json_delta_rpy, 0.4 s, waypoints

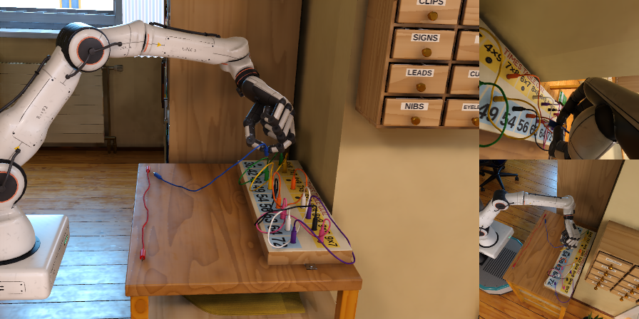R 692 105 947, -22 -60 -77, 94 -34 -1, 0, tips 24 54 154, 26 79 156, 10 64 89, -14 61 80, -31 59 72. Base. Camera 454 -1249 1438, 12 93 -35, 99 -11 5

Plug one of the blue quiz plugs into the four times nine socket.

{"arm": {"position": {"x": 80.7, "y": 78.4, "z": -16.4}, "rotation": {"roll": -5.6, "pitch": 1.3, "yaw": 20.9}, "thumb": {"thumb_x": 2.1, "thumb_y": 11.7, "thumb_z": -5.2}, "index": {"index_x": 2.0, "index_y": -11.8, "index_z": -6.2}, "middle": {"middle_x": 0.0, "middle_y": 0.1, "middle_z": 0.0}, "ring": {"ring_x": -0.2, "ring_y": 0.4, "ring_z": -0.4}, "little": {"little_x": 0.6, "little_y": -0.1, "little_z": 0.1}}, "base": {"forward": -0.1, "left": 0.1, "turn_left": 0.0}}
